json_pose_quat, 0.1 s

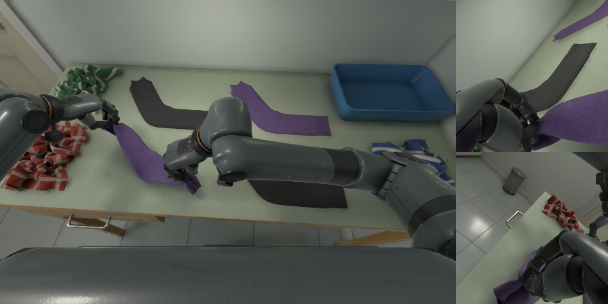R 323 101 893, 1 0 -100, 3 100 0, 0, tips 17 51 122, 25 60 124, 6 48 125, -13 49 121. L 481 346 890, 8 -6 -99, -86 50 -10, 0, tips 18 -49 118, 25 -64 123, 6 -61 123, -14 -61 121. Base. Head 0 60. Camera 117 0 1370, 50 0 -87, 0 -100 0
{"right": {"position": [0.323, 0.101, 0.893], "rotation": [0.005, 0.016, 1.000, -0.002], "gripper": 0.000, "thumb": [0.017, 0.051, 0.122], "index": [0.025, 0.060, 0.124], "middle": [0.006, 0.048, 0.125], "ring": [-0.013, 0.049, 0.121]}, "left": {"position": [0.481, 0.346, 0.890], "rotation": [0.023, -0.499, 0.865, -0.045], "gripper": 0.000, "thumb": [0.018, -0.049, 0.118], "index": [0.025, -0.064, 0.123], "middle": [0.006, -0.061, 0.123], "ring": [-0.014, -0.061, 0.121]}, "base": [0.000, 0.000, 0.000], "head": [0.000, 1.051]}

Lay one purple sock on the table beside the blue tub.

{"right": {"position": [0.327, 0.091, 0.922], "rotation": [0.005, 0.016, 1.000, -0.003], "thumb": [0.021, 0.072, 0.110], "index": [0.023, 0.047, 0.119], "middle": [0.006, 0.039, 0.119], "ring": [-0.013, 0.050, 0.121]}, "left": {"position": [0.484, 0.335, 0.918], "rotation": [0.037, -0.498, 0.863, -0.073], "thumb": [0.020, -0.061, 0.112], "index": [0.024, -0.054, 0.120], "middle": [0.006, -0.056, 0.121]}, "head": [0.000, 1.050]}
